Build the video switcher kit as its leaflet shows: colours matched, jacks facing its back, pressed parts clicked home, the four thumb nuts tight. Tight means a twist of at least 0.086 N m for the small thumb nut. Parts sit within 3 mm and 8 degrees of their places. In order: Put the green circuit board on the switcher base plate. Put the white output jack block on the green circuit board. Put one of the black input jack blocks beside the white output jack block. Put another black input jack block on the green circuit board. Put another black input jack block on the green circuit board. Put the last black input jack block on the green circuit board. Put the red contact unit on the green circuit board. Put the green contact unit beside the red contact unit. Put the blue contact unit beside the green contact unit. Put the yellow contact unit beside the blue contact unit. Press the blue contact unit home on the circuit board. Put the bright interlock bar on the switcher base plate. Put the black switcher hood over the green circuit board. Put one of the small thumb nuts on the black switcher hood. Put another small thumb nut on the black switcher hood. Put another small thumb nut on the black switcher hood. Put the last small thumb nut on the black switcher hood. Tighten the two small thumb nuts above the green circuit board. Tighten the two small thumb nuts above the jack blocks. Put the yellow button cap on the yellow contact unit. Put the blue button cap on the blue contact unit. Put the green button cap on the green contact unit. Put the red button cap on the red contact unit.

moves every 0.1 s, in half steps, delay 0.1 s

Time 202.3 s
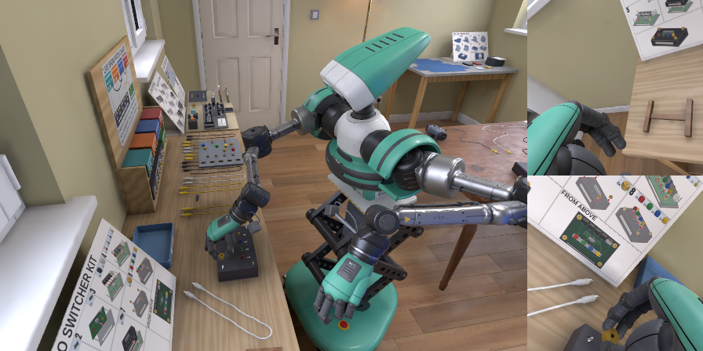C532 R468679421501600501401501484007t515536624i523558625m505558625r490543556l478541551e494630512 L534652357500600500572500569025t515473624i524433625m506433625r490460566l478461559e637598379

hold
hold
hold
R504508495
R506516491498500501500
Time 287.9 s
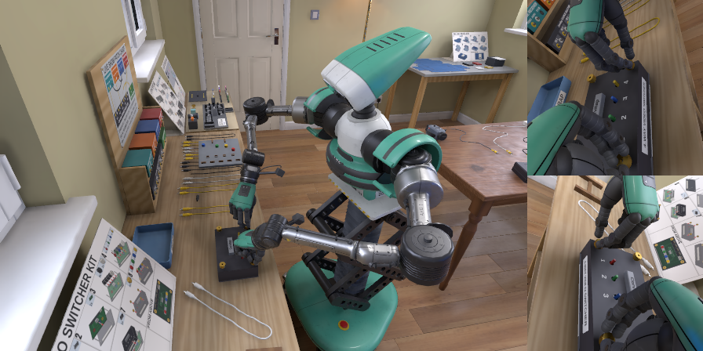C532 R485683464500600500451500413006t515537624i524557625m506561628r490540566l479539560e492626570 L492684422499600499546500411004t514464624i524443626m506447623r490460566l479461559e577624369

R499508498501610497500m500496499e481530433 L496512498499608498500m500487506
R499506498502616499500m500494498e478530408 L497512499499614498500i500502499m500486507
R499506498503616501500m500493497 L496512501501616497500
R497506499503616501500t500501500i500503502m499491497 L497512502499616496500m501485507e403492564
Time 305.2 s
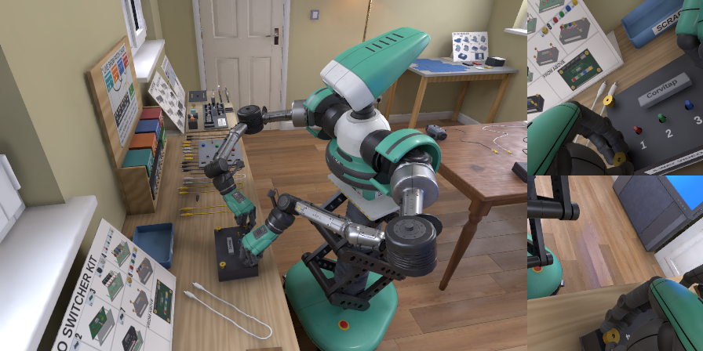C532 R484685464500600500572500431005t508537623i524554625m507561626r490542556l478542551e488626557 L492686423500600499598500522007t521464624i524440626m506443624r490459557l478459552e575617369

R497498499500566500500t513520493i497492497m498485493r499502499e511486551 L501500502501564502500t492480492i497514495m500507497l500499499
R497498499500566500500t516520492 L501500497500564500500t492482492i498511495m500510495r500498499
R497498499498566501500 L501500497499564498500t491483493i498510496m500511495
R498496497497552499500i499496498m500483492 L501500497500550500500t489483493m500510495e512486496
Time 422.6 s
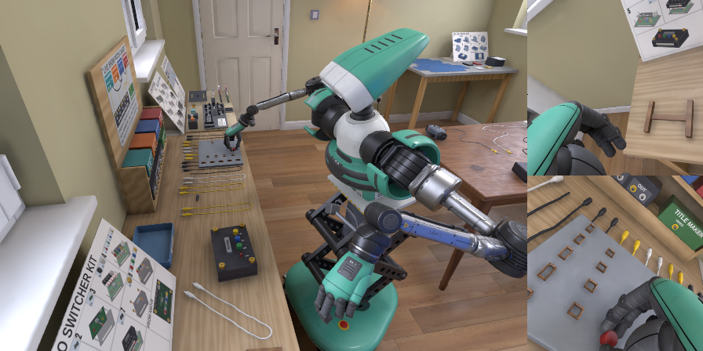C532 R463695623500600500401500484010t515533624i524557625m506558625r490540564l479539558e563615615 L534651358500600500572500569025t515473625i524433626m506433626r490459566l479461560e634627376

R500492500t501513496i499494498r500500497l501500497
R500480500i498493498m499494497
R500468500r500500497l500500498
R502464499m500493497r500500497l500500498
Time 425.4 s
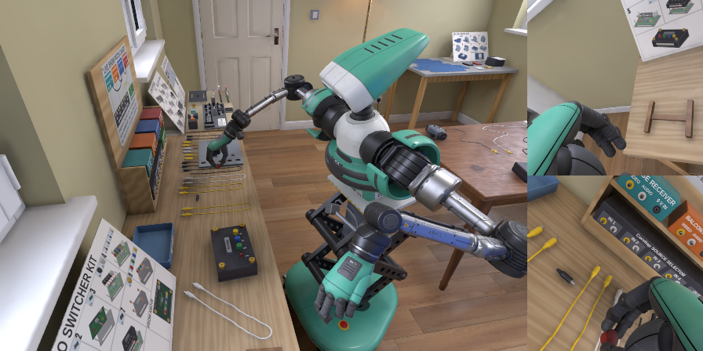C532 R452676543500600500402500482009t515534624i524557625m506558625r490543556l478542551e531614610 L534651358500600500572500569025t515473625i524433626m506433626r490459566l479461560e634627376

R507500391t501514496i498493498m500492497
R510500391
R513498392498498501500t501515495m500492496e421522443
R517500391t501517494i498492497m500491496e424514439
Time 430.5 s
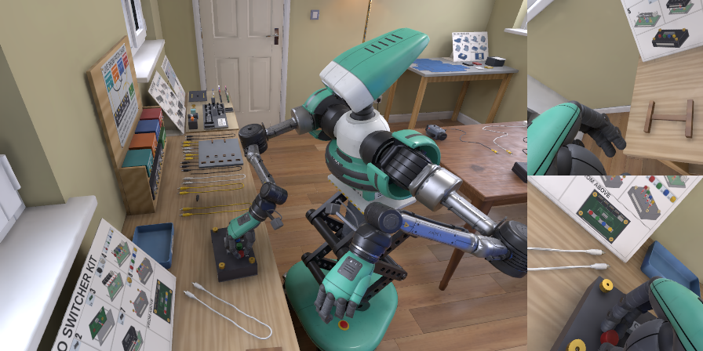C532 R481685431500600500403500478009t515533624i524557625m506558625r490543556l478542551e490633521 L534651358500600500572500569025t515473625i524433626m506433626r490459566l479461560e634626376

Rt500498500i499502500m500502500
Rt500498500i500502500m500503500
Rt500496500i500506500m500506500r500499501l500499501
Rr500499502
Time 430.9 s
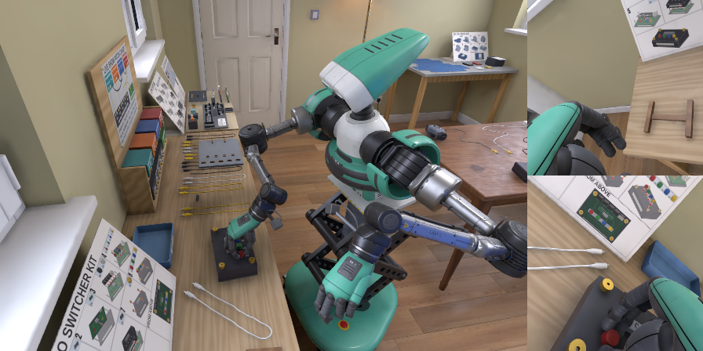C532 R481685431500600500403500478015t514530624i524560625m506561625r490543556l478542551e490633521 L534651358500600500572500569025t515473625i524433626m506433626r490459566l479461560e634626376

Rt500499500r500500505l501498505
Rr500499504l501499504
Rt501501500r500499507
Rl501498503
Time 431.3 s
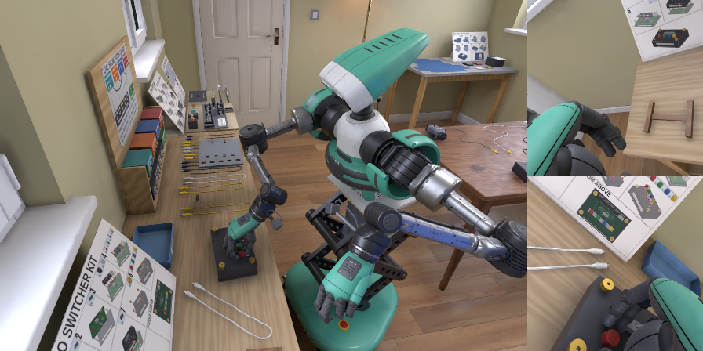C532 R481685431500600500403500478022t514528624i524565625m506565625r490542560l479540555e490633521 L534651358500600500572500569025t515473625i524433626m506433626r490459566l479461560e634626376

R501496502r500499504l501499503
R501474504r500500502
R502450511e490474507
R509436535r500500501l500500501e485468527
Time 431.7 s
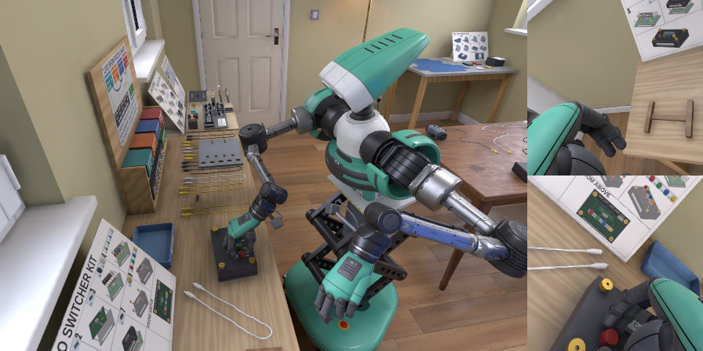C532 R481682431500600500403500478021t515528624i524565625m506565625r490540565l479539558e489630522 L534651358500600500572500569025t515473625i524433626m506433626r490459566l479461560e634627376

R518432561l500500501e482472551
R521432580e484476565
R524438588e486478571
R524440588e490478570
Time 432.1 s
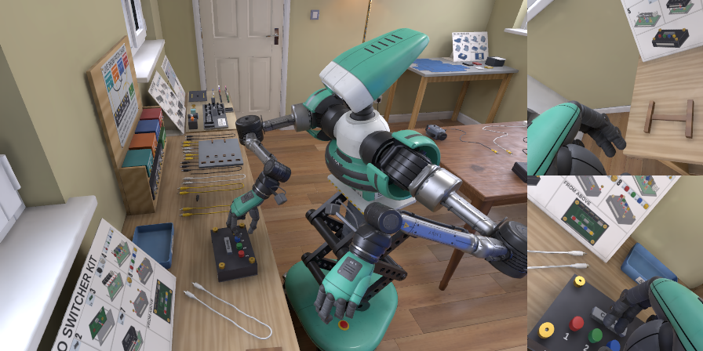C532 R485668444500600499403500478021t515528624i524565625m506565625r490540566l479539559e486625535 L534651358500600500572500569025t515473625i524433626m506433626r490459566l479461560e634627376

R522444582e496480564
R518456565e499480552
R514470549e501476536
R508484526e499480520
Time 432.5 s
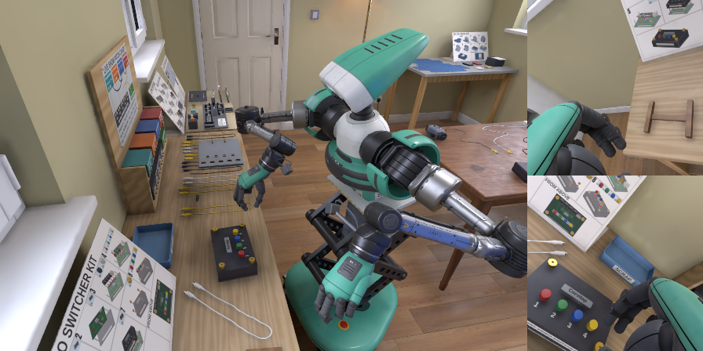C532 R489658458500600499403500477021t515528624i524565625m506565625r490540566l479539559e485622545 L534651358500600500572500569025t515473625i524433626m506433626r490459566l479461560e634627376

hold
hold
hold
hold
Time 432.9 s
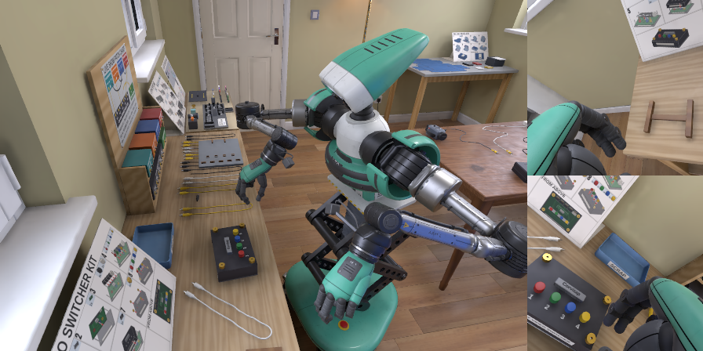C532 R490656462500600500403500478021t515528624i524565625m506565625r490540566l479539559e485619547 L534651358500600500572500569025t515473625i524433626m506433626r490459566l479461560e634627376

hold
hold
hold
hold
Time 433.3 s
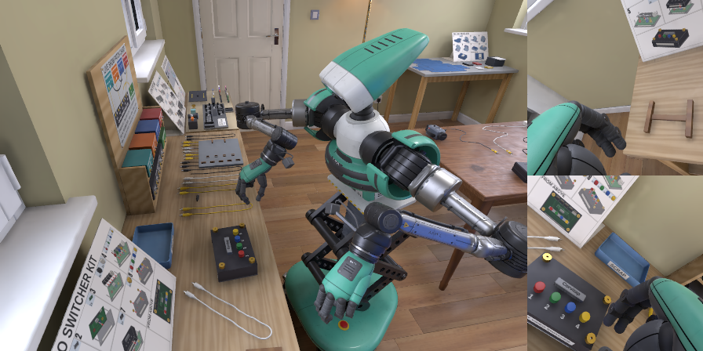C532 R490656462501600500403500478021t515528624i524565625m506565625r490540566l479539559e485619547 L534651358500600500572500569025t515473625i524433626m506433626r490459566l479461560e634627376

hold
hold
hold
hold
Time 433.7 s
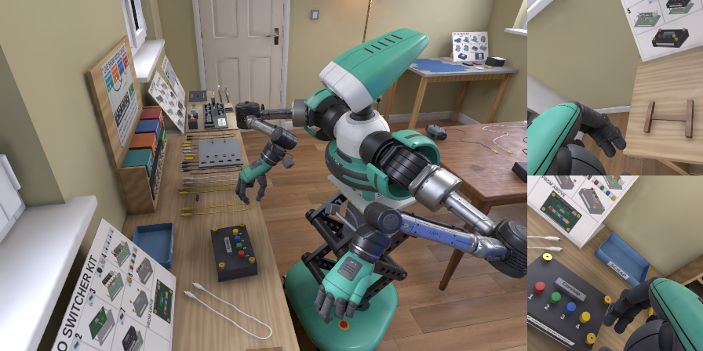C532 R490656462501600500403500478021t515528624i524565625m506565625r490540566l479539559e485619547 L534651358500600500572500569025t515473625i524433626m506433626r490459566l479461560e634627376

done
